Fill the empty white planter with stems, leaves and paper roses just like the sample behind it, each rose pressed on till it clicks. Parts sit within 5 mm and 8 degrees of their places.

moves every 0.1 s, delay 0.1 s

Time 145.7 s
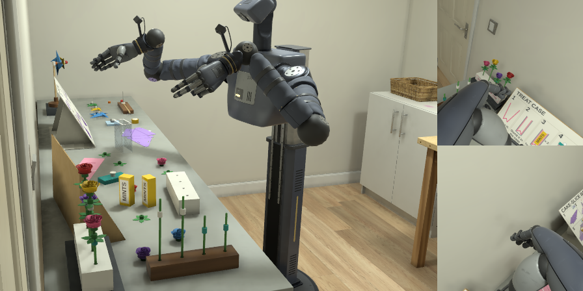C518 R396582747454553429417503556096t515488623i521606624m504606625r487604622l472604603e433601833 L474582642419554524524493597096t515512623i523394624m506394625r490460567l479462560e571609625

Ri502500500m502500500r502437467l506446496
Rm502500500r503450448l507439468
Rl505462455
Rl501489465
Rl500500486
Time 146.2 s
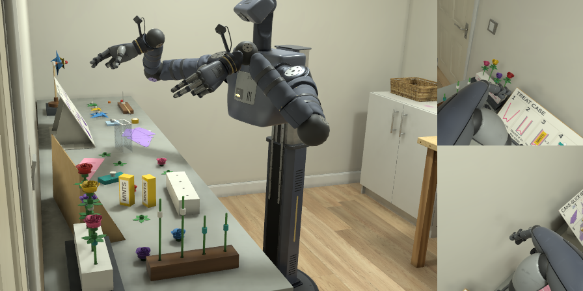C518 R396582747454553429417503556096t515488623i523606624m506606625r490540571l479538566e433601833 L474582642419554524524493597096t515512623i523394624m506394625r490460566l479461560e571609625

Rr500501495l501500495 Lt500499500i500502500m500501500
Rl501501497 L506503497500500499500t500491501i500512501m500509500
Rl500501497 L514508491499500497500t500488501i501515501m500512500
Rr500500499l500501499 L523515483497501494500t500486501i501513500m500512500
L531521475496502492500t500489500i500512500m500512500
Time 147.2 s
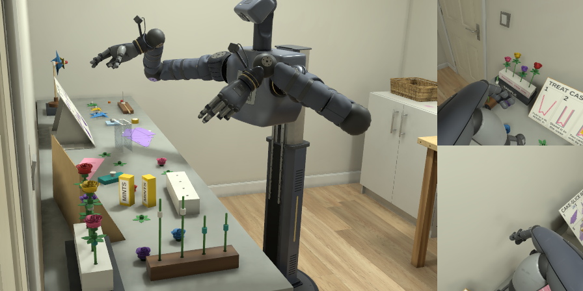C518 R396582747454553429417503556096t515488623i523606624m506606625r490540566l479539560e433601833 L496601621439577520527497596052t515487624i524421625m506419625r490460566l479461560e605599631

L512531460493502483500t500490499i500505500m500506499r500499499l500500499
L508532460493502483500t500497500i500501500m500502500
L503533460492503483500t501489499i499506499m500506499r500500499l500500499
L499533459492503483500t500503500i500498500m500499500r500500501l500500501
L495533459492502483500r500500501
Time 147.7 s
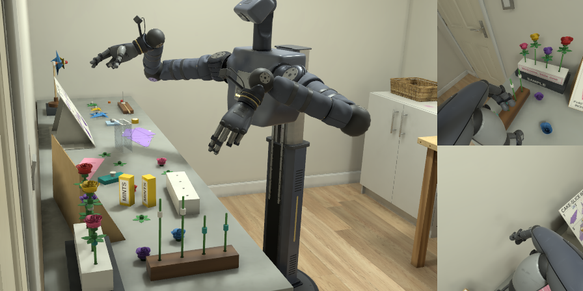C518 R396582747454553429417503556096t515488623i523606624m506606625r490540566l479539560e433601833 L501619599468594512531499595039t516479624i523426625m506425625r490460566l479461559e599604629

L490532459493501484500
L486532460493502486500
L483533461493502487500l500500499
L480533463494501488500
L481528470495501491500
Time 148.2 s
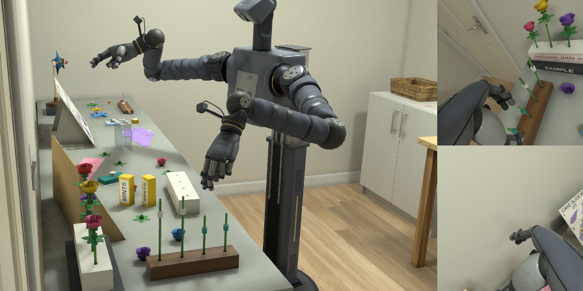C518 R396582747454553429417503556096t515488623i523606624m506606625r490540566l479539560e433601833 L496637577494600503534499594047t515484624i524422625m506422625r490460566l478461560e580613627

L485522479496501494500
L491514488
L496505496
hold
hold
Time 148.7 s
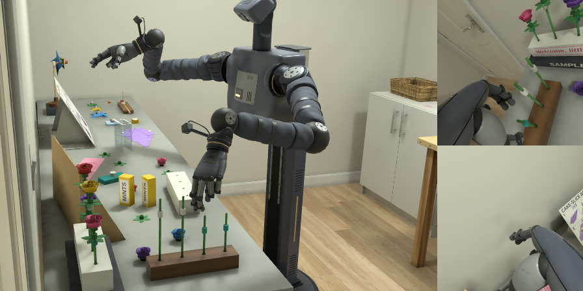C518 R396582747454553429417503556096t515488623i523606624m506606625r490540566l479539560e433601833 L492644571500600500535500594047t515484624i524422625m506422625r490460566l478461559e572615627

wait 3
L499500500
hold
hold
L500501500t500499500i500501500
L502508497t500495500i500505500m500504500
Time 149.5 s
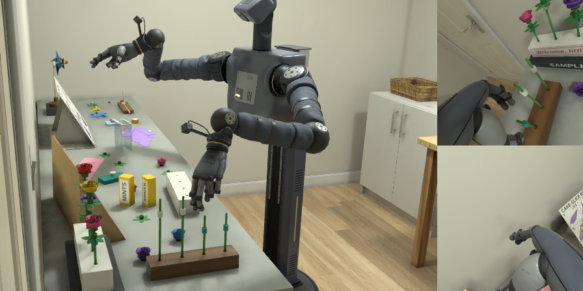C518 R396582747454553429417503556096t515488623i523606624m506606625r490540566l479539560e433601833 L492644571500600500535500594047t515484624i524422625m506422625r490460566l478461559e572615627

L503516494
L503523494t500496500i500505500m500504500
L502527496t500496500i500505500m500504500e504505502
L501527498i500505500m500504500
L501522499t500497500i500505500m500504500
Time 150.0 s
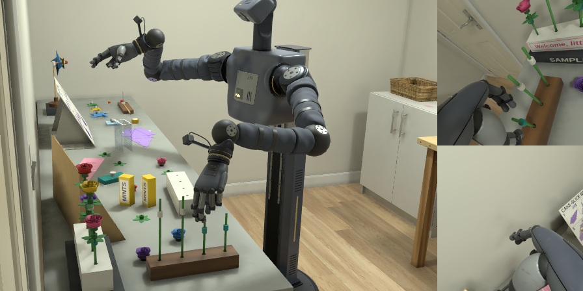C518 R396582747454553429417503556096t515488623i523606624m506606625r490540566l479539560e433601833 L493655568500600500535500594035t515478624i524430625m506428625r490460566l478461559e574618628

L500517501t500496500i500505500m500504500
L500510501i500505500m500504500
L500505500t500496500i500505500m500504500
Lt500496500i500505500m500504500
Lt500496500i500505500m500504500
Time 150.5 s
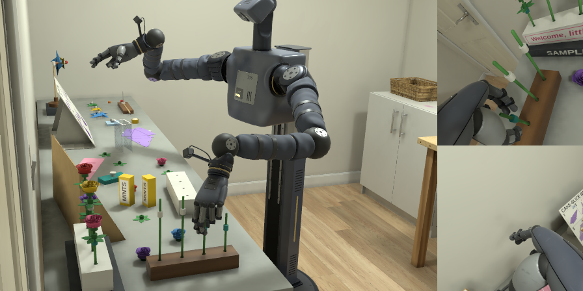C518 R396582747454553429417503556096t515488623i523606624m506606625r490540566l479539560e433601834 L493661568500600500535500594023t515473624i524437625m506434625r490460566l478461559e574620629

Lt500496500i500505500m500504500
Lt500496500i500505500m500504500
Lt500496500i500506500m500504500
Lt499496500i500506500m500504500
Lt499496500i500505499m500504500
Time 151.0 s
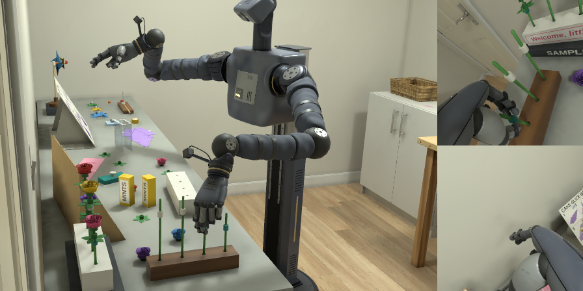C518 R396582747454553429417503556096t515488623i523606624m506606625r490540566l479539560e433601833 L493661568500600500535500594010t516467624i524445626m506441625r490460566l478461559e574620629

Lt500496500m500504500
Lt501498499m500500499r500500499
Lm500500499r500500498l501500499
Lt500498499r500500497l501500498
L500498500t500497499m500502499
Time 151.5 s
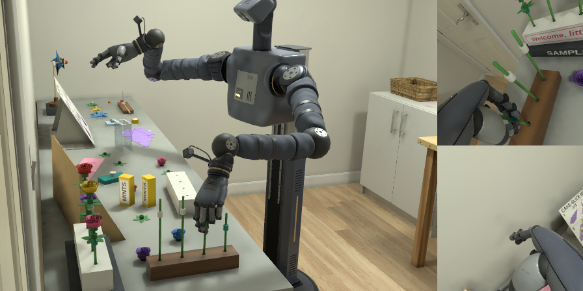C518 R396582747454553429417503556096t515488623i523606624m506606625r490540566l479539560e433601833 L493661568500600500535500594006t515466624i524449625m506441625r490460565l479461559e574620629

L499488499
L498476498
L500471500
L504472507500502500500
L512477521500504500500
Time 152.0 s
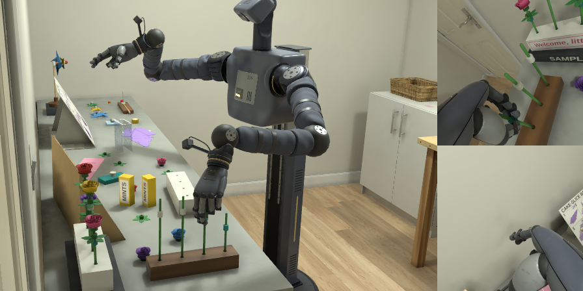C518 R395582747454553429417503556096t515488623i523606624m506606625r490540566l479539560e433601833 L493652568500600500535500594006t515466624i524449625m506442625r490460563l479461557e574616627

L520482535500507500500
L522486545500509499500
L520489551500511499500
L516492555501513500500
L511493556501514500500e529481502
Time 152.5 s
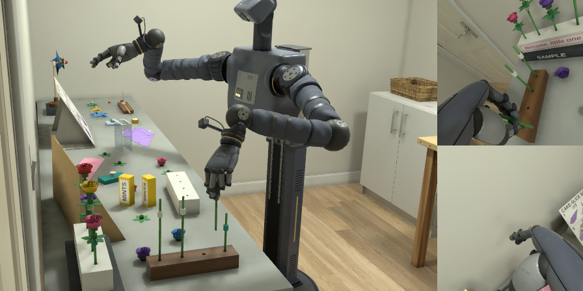C518 R396582747454553429417503556096t515488623i523606624m506606625r490540566l479539560e433601833 L502643590500600499550501587006t515466624i524449625m506442625r490460563l479461557e593611629

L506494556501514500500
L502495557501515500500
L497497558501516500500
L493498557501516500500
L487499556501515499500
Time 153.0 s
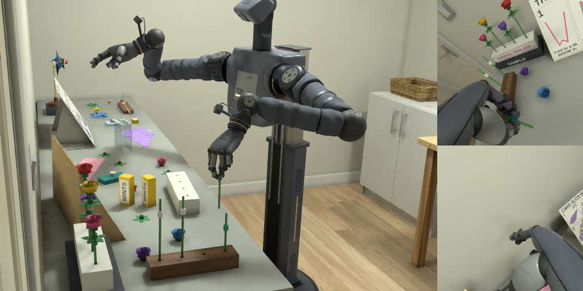C518 R396582747454553429417503556096t515488623i523606624m506606625r490540566l479539560e433601833 L502640620500600499571501570006t515466624i524449625m506442625r490460563l479461557e599607630

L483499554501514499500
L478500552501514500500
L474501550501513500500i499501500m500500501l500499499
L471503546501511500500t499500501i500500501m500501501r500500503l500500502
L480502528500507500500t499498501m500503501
